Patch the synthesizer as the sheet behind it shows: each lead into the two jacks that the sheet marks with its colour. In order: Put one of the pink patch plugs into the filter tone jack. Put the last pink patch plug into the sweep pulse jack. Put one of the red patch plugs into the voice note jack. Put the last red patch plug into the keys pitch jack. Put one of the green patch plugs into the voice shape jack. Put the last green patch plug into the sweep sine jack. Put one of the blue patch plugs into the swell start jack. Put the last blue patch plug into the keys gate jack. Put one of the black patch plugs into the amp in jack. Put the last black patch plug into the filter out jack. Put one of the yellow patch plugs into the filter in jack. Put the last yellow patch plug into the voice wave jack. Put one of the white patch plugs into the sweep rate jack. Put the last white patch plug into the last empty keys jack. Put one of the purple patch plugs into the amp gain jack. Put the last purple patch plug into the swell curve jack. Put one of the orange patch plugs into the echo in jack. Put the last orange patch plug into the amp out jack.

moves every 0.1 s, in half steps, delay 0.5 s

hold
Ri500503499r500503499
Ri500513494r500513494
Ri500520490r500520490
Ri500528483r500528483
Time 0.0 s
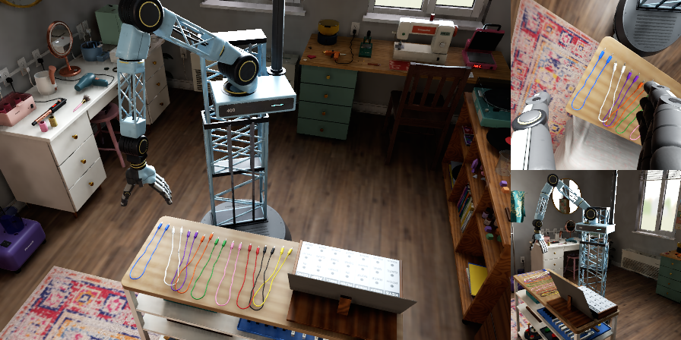C539 R380790555500600500598500520152t500408676i530590678m500590678r470590678e398613593

Ri500521485r500521485
Ri500511491r500511491
Ri500505496r500505496
hold
Ri500507494r500507494
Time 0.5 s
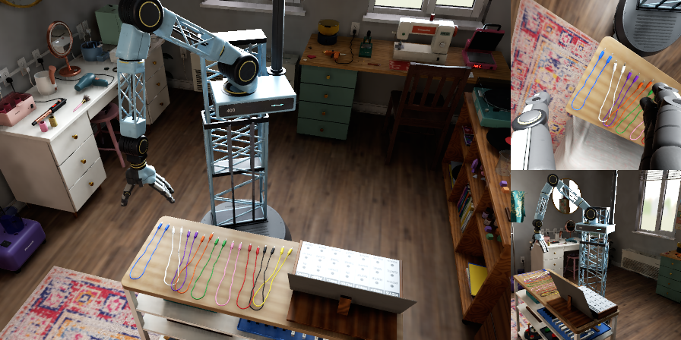C539 R380790555500600500598500520152t500407676i530611668m500590678r470611668e398613593

R500494500t500504500m500497500
R500488500t500507500m500493500
R500488500t500510500m500490500
Rt500510499m500490499
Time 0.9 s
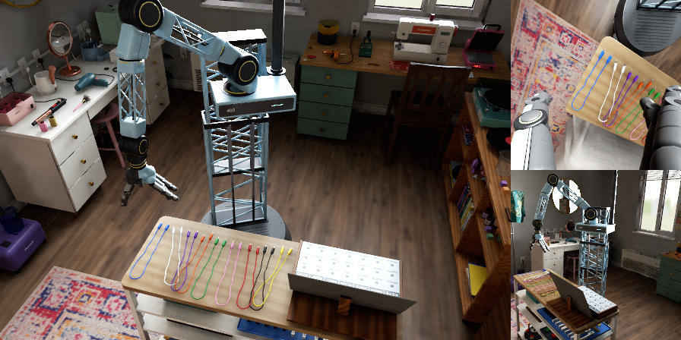C539 R380790555500600500598500520152t500407676i530619662m500590678r470619662e398613593

R500498500t500510499m500490499
Rt500508500m500490500
Rt500506500m500490500
Rt500506500m500489500
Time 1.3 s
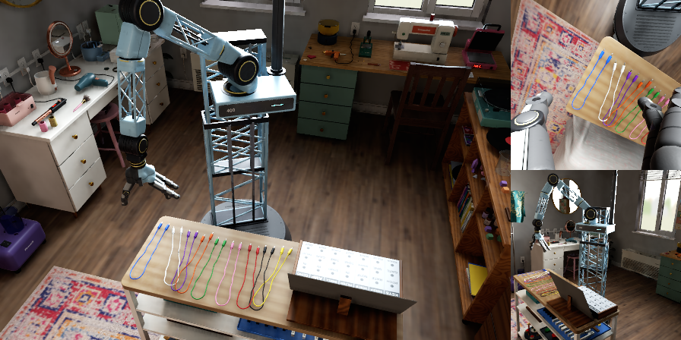C539 R380788555500600500598500520145t500414676i530625657m500583679r470625657e399611594

Rt500507500m500489500 B500500497
Rt500508500m500489500 B500500492
Rt500508499m500489500 B500500486
Rt500508500m500489500 B501500480
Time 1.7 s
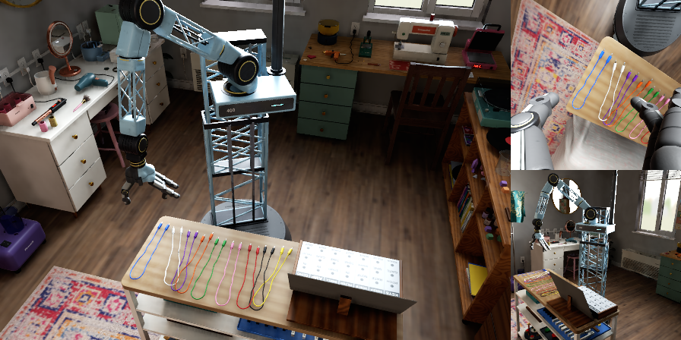C539 R380788555500600500598500520124t500424676i530625657m500571678r470625657e399611594

Rt500508499m500488497 B501500474
R498500501t500509500m500488492 B501500469
R499500503t500510500m500489488 B501500464
Rt500510500m500490485 B501500458
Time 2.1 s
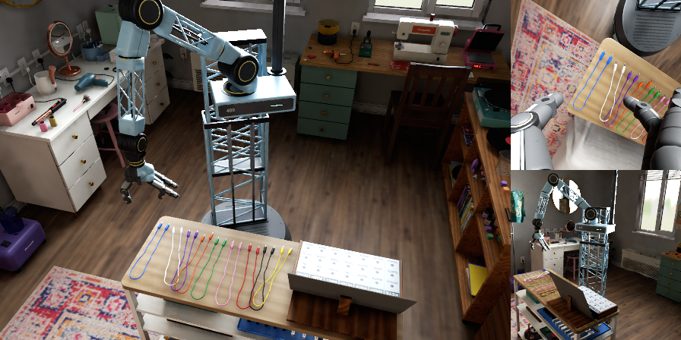C539 R378788557500600500598500518103t500432676i530625657m500558678r470625657e398611595

Rt500509500m500490490 B502500452
Rt500510495m500490495 B502500448
Rt500511490m500490499 B502500443
Rt500511485m500493499 B502500439
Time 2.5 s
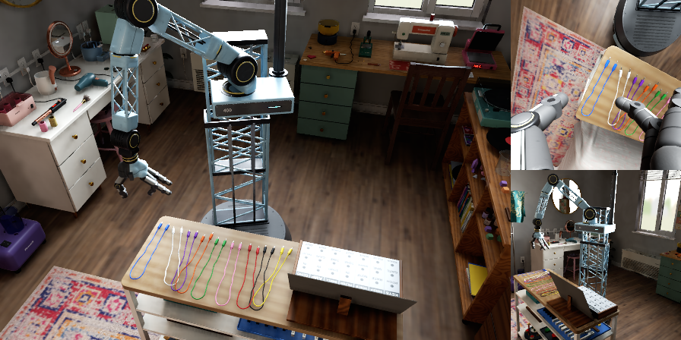C539 R369788564500600500599500510078t500441676i530625657m500542672r470625657e393611600

R500498503t500510486m500495500 B502500435
Rt500509491m500495500 B502500432
Rt500508496 B502500429
R500500500t500506500 B502500426
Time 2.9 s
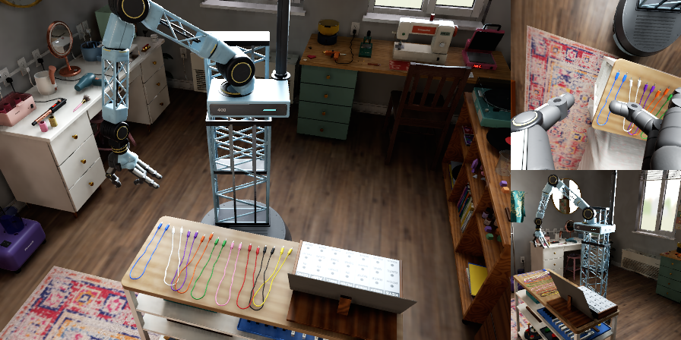C539 R353788582500600500600500494050t500455672i530625657m500528660r470625657e381611615

Rt500506501 B502500423
Rt500506501 B503500421
Rt500506500 B503500420
R500500500t500505500 B502500419
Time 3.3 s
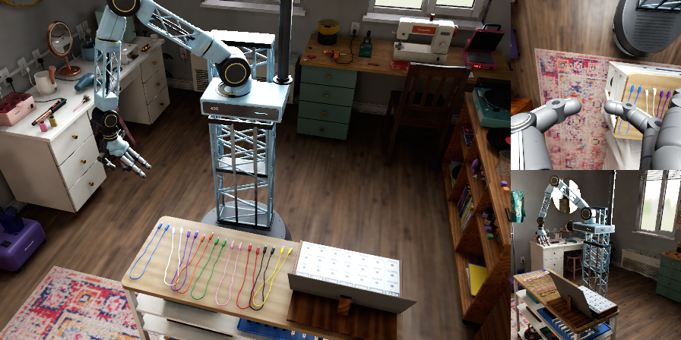C539 R340788604500600500597500476033t500466658i530625657m500522660r470625657e374611628

Rt500502499i500499501m500495498r500499501 B502500418
Ri500499500m500500499r500499500 B503500418
Rt500501500m500501500 B503500418
Ri500502498r500502498 B503500419
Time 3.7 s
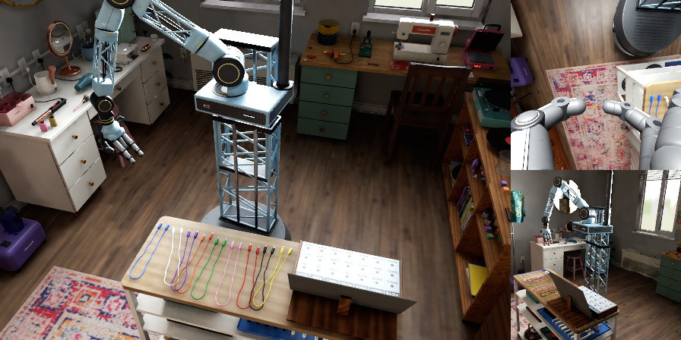C539 R328788635500600500589500455024t500473658i530625657m500521660r470625657e368611650

Ri500503497r500503497 B502500420
Ri500503497r500503497 B502500421
Ri500505496r500505496 B502500423
Ri500505496r500505496 B503500426
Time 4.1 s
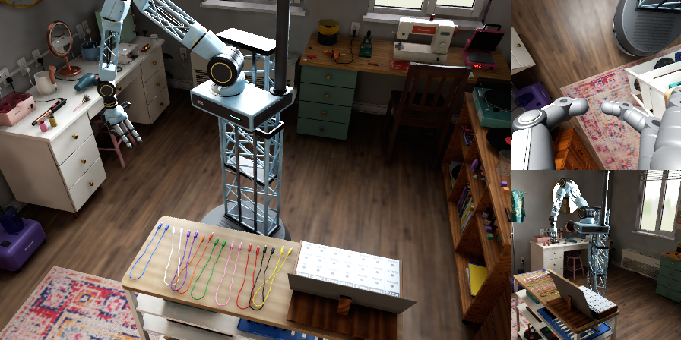C539 R324788670500600500576500434019t500476658i530622659m500519659r470622659e366611675

B503500430
B502500433
B502500436
B502500439
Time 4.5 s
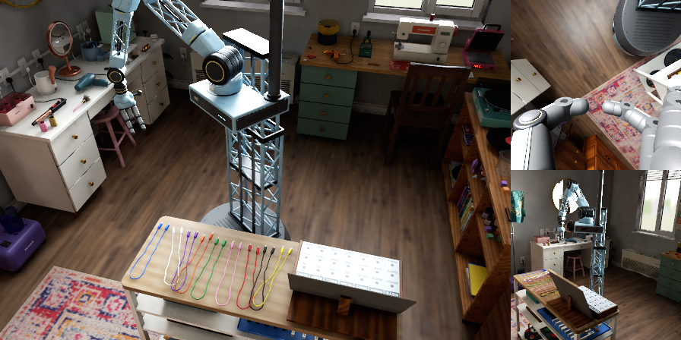C539 R328788704500600500558500418020t500477658i530620661m500520660r470620661e370611699

B502500444
R499500498 B502500449
B502500454
B501500458
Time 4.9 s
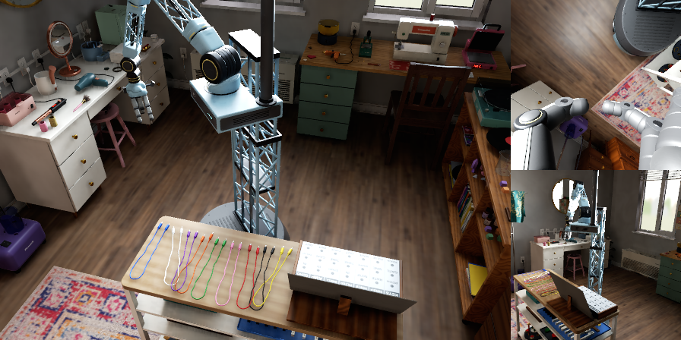C539 R338788732500600500540500408020t500477658i530625657m500520660r470625657e379611719

B501500464
B501500470
R499500498 B501500475
B501500481
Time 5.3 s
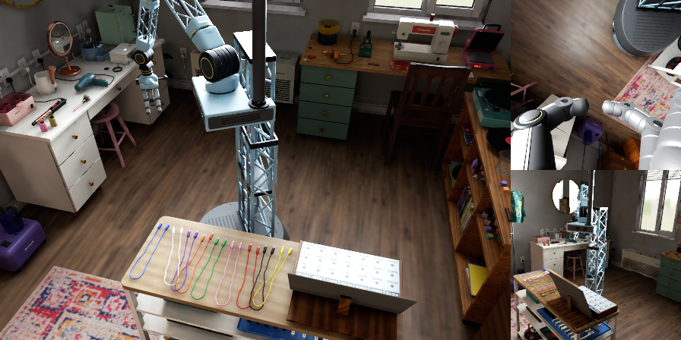C539 R352788754500600500523500403020t500477658i530625657m500520660r470625657e391611736

B500500487
R499498498 B500500493
R499498498 B497500501
B489500512
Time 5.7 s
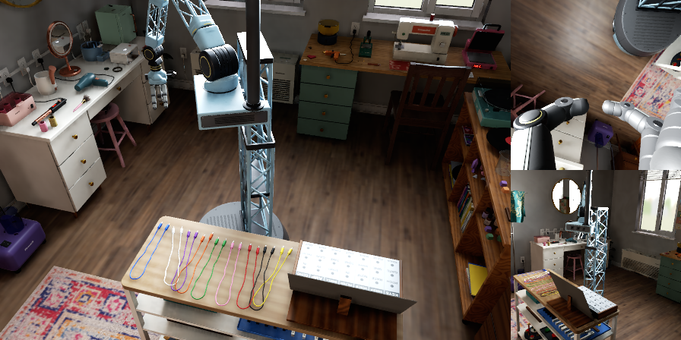C539 R359788764500600500514500401020t500477658i530625657m500520660r470625657e396611742

B477499526
R504498498 B465499539
R501498497 B454498549
B446497558
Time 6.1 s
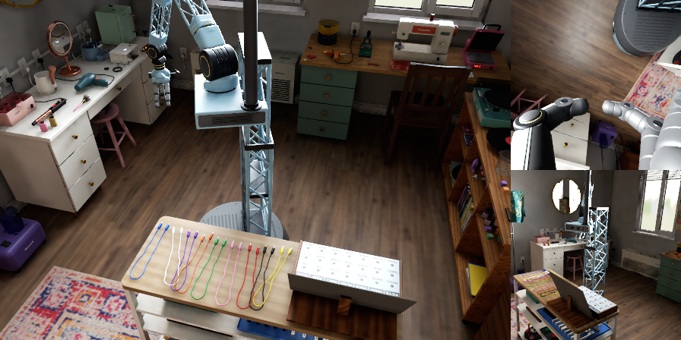C539 R363788767500600500511500401020t500477658i530625657m500520660r470625657e399611745

B440496565
R502500499 B436496567
B434496568
R500500500 B436496567
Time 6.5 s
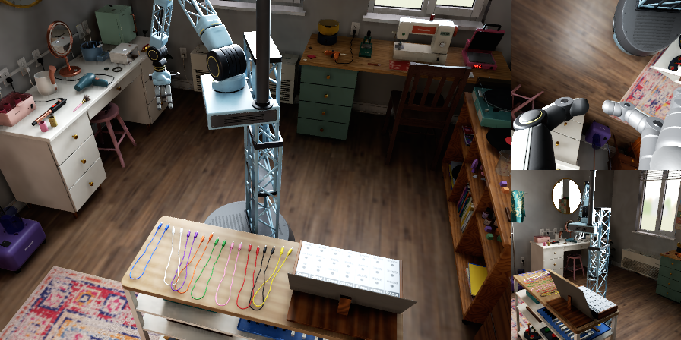C539 R365788760500600500519500402020t500477658i530625657m500520660r470625657e403611741

B440496564
B446497557
B453497547
R500500502 B463498537
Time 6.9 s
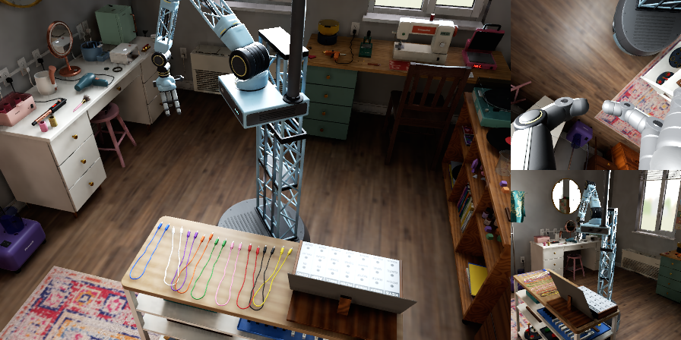C539 R374788743500600500538500407020t500477658i530625657m500520660r470625657e414611732

B475499524
R498502502 B488499511
R498502502
hold
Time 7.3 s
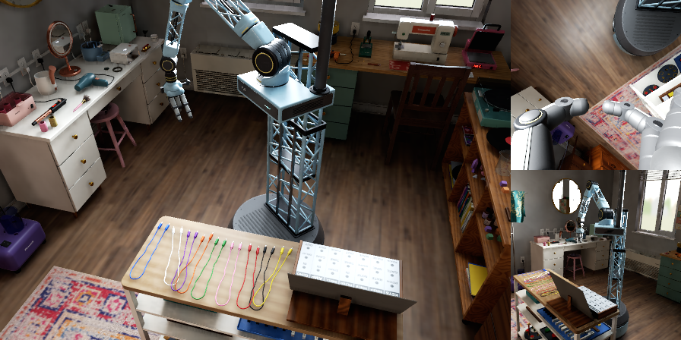C539 R387788728500600500556500417020t500477658i530625657m500520660r470625657e430611725

hold
hold
hold
B500500500
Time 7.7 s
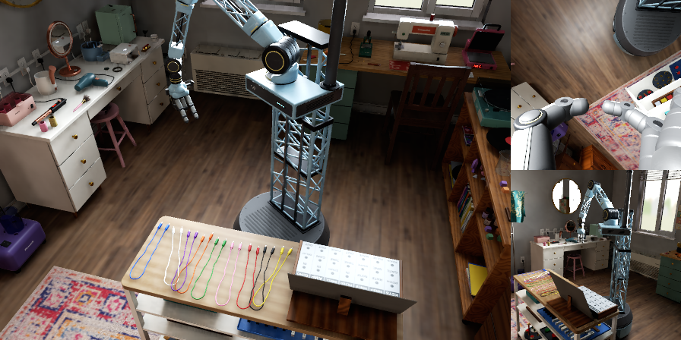C539 R391788726500600500559500419020t500477658i530625657m500520660r470625657e434611725

R500504500
R500514500e500516500
R500528500e502530500
R500542500e500542500
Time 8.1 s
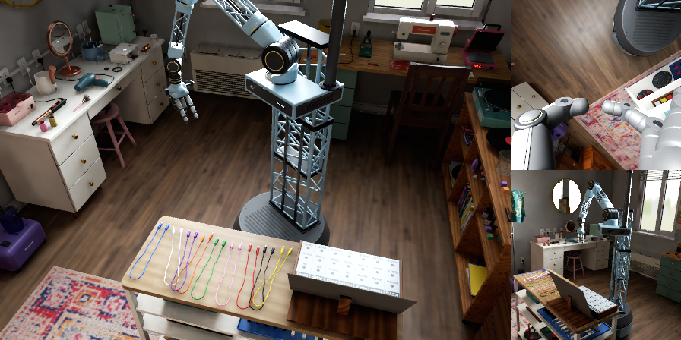C539 R391788726500600500559500419020t500477658i530625657m500520660r470625657e434611725

R500550500e494548500
R500550500e494548500
R500544500e498542500
R502540498e500540500
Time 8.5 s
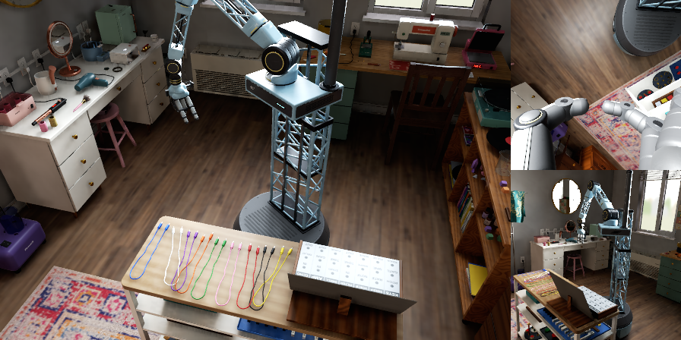C539 R391790726500600500559500419020t500477658i530625657m500520660r470625657e433613725

R502540498e500540500
R500540500e500540498
R500540500e500540500
R500536500e502538500
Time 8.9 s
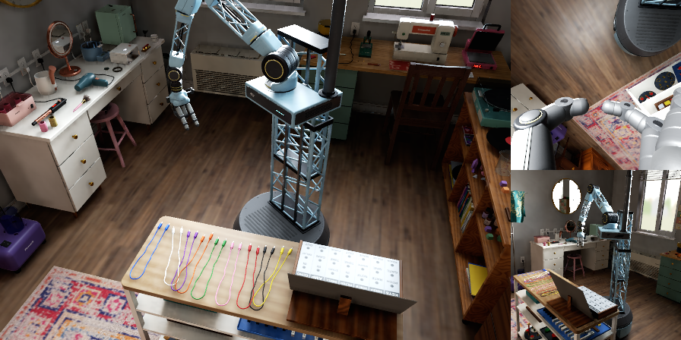C539 R391801726500600500559500419020t500477658i530625657m500520660r470625657e433622725

R500538500e502538500
R500542500e500542500
R500542500e500542500
R500538500e502540500
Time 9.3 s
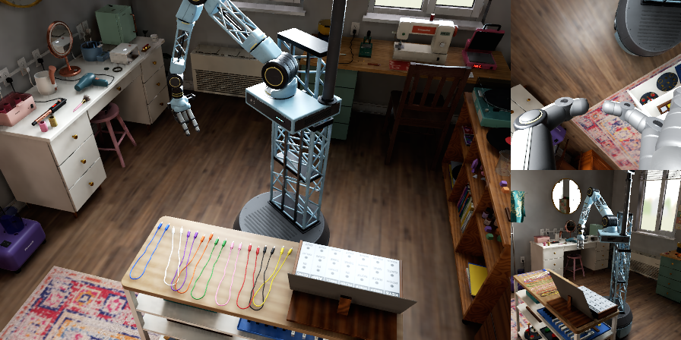C539 R391811726500600500559500419020t500477658i530625657m500520660r470625657e433633725

R500530500e508532500
R500516500e508520498
R500504500
hold
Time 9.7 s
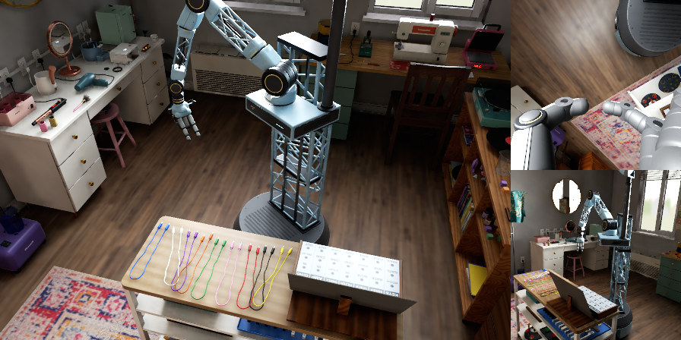C539 R391818726500600500559500419020t500477658i530625657m500520660r470625657e433640725

hold
hold
hold
E507500
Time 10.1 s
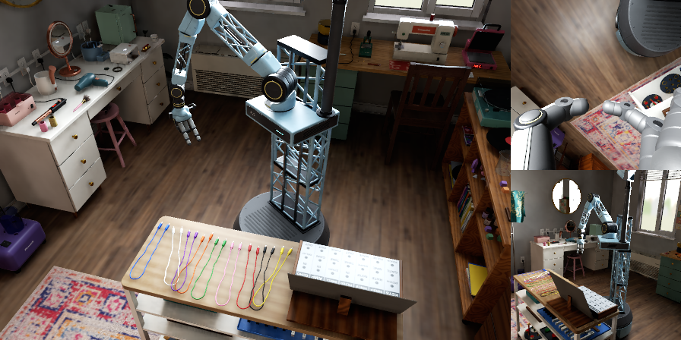C539 R391823726500600500559500419020t500477658i530625657m500520660r470625657e434647725

E527500
E558500
E591500
E620500
E640500
